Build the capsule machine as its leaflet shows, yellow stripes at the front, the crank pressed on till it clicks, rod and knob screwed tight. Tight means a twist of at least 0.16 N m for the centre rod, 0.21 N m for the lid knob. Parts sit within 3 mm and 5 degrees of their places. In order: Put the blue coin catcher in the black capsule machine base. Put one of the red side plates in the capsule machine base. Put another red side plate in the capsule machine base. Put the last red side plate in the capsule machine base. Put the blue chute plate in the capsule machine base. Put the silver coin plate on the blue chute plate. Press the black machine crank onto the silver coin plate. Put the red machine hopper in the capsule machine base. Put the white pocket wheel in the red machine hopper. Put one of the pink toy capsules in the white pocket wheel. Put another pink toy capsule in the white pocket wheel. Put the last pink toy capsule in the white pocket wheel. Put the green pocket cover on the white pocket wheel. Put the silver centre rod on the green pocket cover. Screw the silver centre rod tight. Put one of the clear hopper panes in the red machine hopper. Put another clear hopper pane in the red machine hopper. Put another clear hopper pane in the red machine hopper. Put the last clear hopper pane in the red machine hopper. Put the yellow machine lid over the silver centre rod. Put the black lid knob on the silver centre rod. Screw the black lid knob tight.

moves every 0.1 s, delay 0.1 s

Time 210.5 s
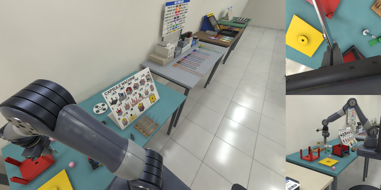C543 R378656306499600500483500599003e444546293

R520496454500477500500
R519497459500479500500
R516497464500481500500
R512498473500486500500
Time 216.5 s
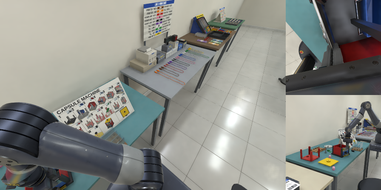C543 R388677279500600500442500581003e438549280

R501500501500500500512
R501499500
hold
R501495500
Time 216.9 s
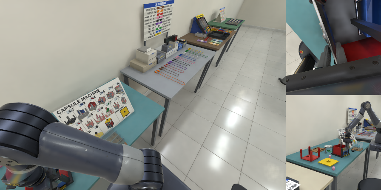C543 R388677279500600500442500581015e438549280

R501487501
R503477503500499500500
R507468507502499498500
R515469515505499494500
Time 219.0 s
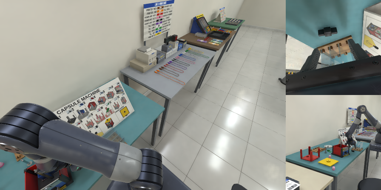C543 R422685313545582535438501579074e430559288

R503515496501514500500
R503517497500511501500
R502516498
R501511500
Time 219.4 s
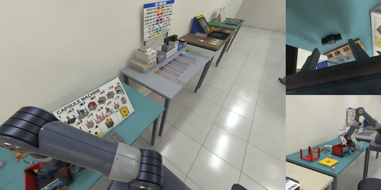C543 R423692311551582527453500588074e426565290

R500508500
R501506500
hold
hold
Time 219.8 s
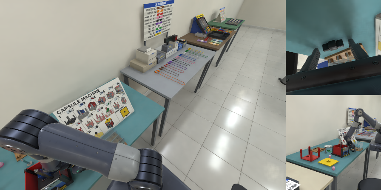C543 R423695311551582527453500588074e424568291

R501499500500500500466
hold
hold
hold
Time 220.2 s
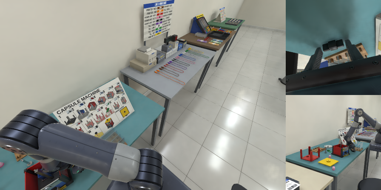C543 R423695311551582527453500588055e423568291

hold
hold
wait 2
R501491501
R500482500501501501500
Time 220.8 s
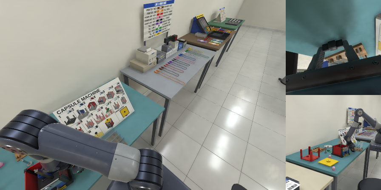C543 R423695311551582527453500588049e424568291

R498477496503503504500
R495474491506505508500
R490469484510509515500
R485464479513513521500
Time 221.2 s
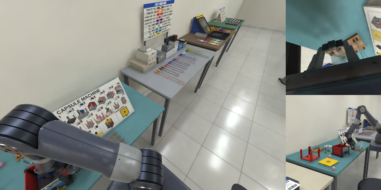C543 R420685308544584530459489591049e429560288

R481461475515515525500
R480461473515517528500
R479462473513518530500
R480464473512518531500
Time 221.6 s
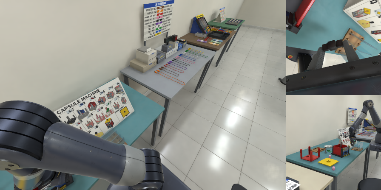C543 R411668297519589542492458591049e443545277

R481476474509517529500
R481488475507515528500
R482498477506514528500
R483503477505514529500
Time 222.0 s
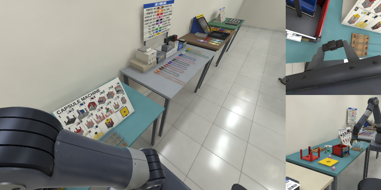C543 R402659286492584553534452581049e453539268

R483506477503513528500
R483508477502512528500
R483511477501511529500
R484514477500510528500
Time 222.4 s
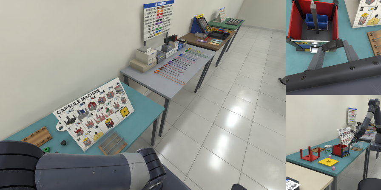C543 R395662275470573562566469569049e450543258

R486520480499509525500
R489525484498507521500
R492522489498504515500
R495515493499503510500
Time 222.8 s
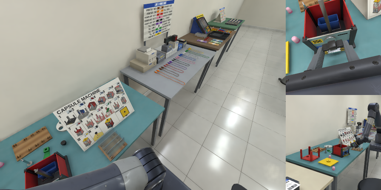C543 R389672267455560566580495560049e442555245

R498508496
hold
hold
hold
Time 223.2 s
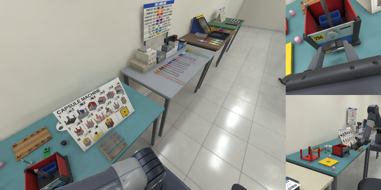C543 R388675265452557566581500558049e439561241

R501499501500500501500
R500501503
R499504506
R497506508
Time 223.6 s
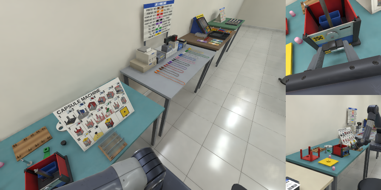C543 R387675266452557567581501558049e439561241

R497506509500499500500
R498505508
R498502506
R498500505
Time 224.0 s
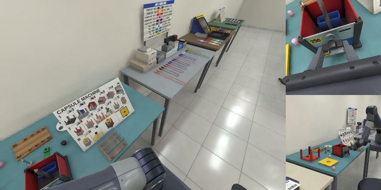C543 R386678270451557566581501559049e436563243

R498500504
R498500504
R497499505
R497499506
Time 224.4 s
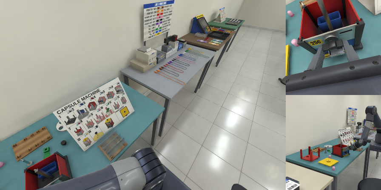C543 R385678271451557566581501559049e436563244

R497499505
R498499505
hold
R498499505
hold
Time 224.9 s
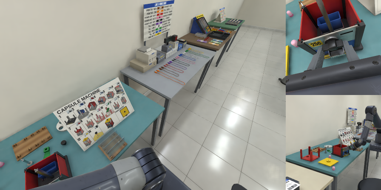C543 R384678272452558566581501559049e435563245

hold
R500499502
R502499500
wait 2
R502500501501500501514
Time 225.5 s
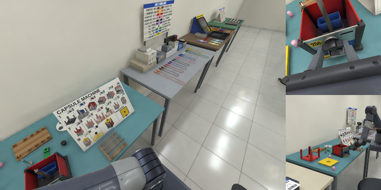C543 R385678271451557566581501559049e436563245

R502500501501500501512
R501499500
hold
R501498499
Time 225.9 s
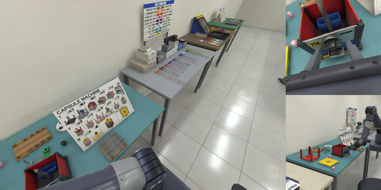C543 R385678271451557566581501559061e435563244

R505495495
R508490490499500499500
R509483488498499498500
R506478490496499496500
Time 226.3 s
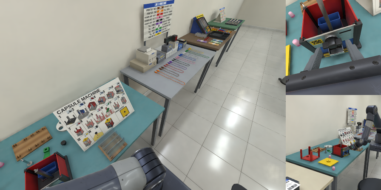C543 R387675269451557566581501559061e438561243

R496473499493499492500
R486471509489498488500
R483473513488498488500
R485477511490498490481
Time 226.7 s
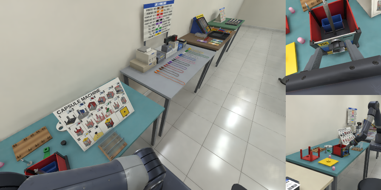C543 R385664268457569558579498561061e446549252

R490482508493498492500
R494488505496498494500
R497494502498499497500
hold
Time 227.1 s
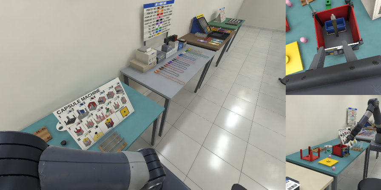C543 R380656271465580548577496563042e450543261

hold
hold
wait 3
B504506500
B510517500
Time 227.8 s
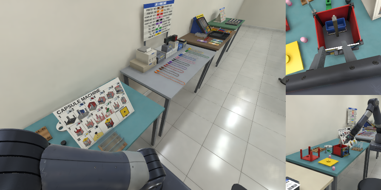C543 R379656271465581548577496564042e450542261

B516529500
B521539500
B526545500
R500500501 B529550500
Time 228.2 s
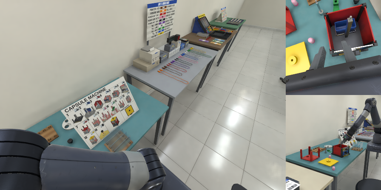C543 R379656271465581548577496564042e449542261

B530553499
B529552499
B526546500
B522539500
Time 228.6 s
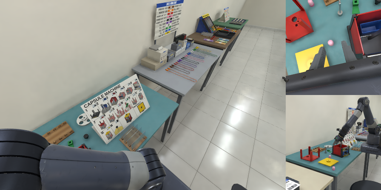C543 R379656271465581548577496564042e447542261

B517531500
B511520500
B506508500
B509501500
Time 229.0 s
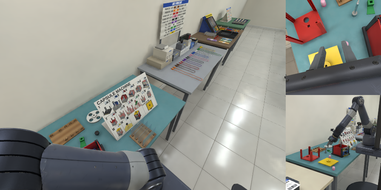C543 R380656272465581548577496564042e451542262

B518499500
B521500500
B515500500
hold
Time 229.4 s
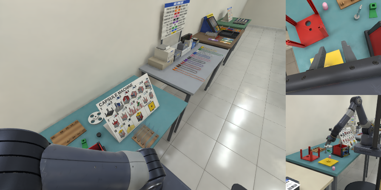C543 R379656271465581548577496564042e450542261

R503498499
hold
hold
hold
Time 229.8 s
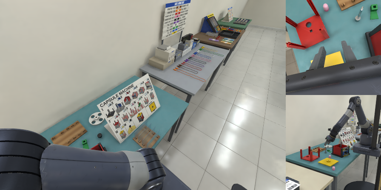C543 R379656271465581548577496564042e450542262

hold
R495502504496499496500
R488505507492498492500
R483506510488497489500
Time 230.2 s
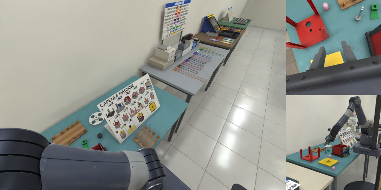C543 R378657272467583546577495564042e449542263

R481507512486496487500
R479507513485496487500
R478507512484495486500
R478507511484495487500
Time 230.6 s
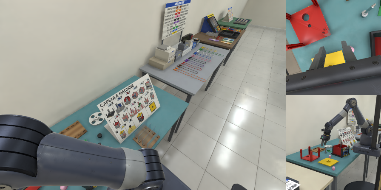C543 R370660277481595526572495569042e442546271

R480506511484495488500
R485504509488496491500
R490502506492498494500
R496500502496499497500
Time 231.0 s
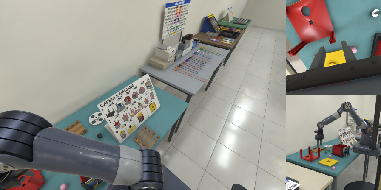C543 R361663281497600504567499574042e433555279

hold
hold
R501500500
R501501500
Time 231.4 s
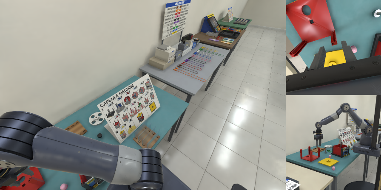C543 R360663282500600500566500575042e431557281

R502507500500499500500
R503513500500498500500
R502515501
R501513501500499501500
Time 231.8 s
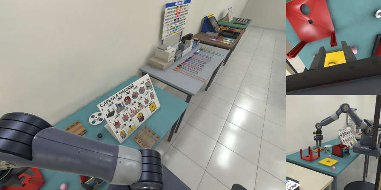C543 R360665282500600500565500576042e430559281

R501513500
R502513500
R501513500
R501512500
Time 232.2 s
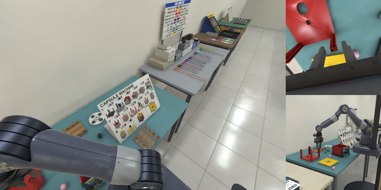C543 R360673282500600500564500577042e427561281

R501511500
R501510500
R501509500
R501507500
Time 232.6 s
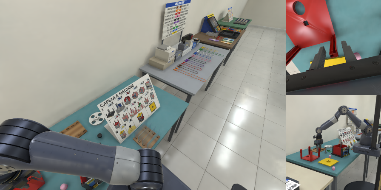C543 R360677282500600500564500577042e425564281

R501503500
hold
hold
R501499501499500500464
